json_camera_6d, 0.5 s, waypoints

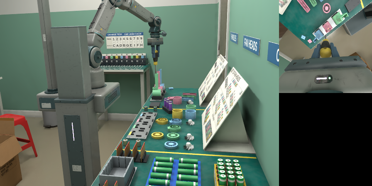R 111 -254 1828, 5 97 24, -71 20 -67, 31. Base. Camera 1285, -4 -97 -24
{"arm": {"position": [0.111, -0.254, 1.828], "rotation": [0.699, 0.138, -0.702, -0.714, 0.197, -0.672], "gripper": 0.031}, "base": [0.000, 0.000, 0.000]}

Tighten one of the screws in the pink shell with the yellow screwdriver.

{"arm": {"position": [0.113, -0.250, 1.800], "rotation": [0.996, -0.026, -0.081, -0.073, 0.246, -0.966], "gripper": 0.000}, "base": [0.000, 0.000, 0.000]}
